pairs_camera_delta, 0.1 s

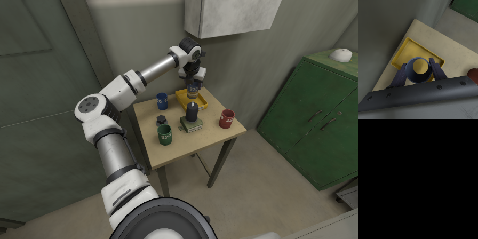R 72 -169 694, 16 34 93, 92 28 -27, 55. Camera 498, 0 -69 -72

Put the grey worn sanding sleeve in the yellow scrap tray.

position x=+0 y=+5 z=+5 grip=-10
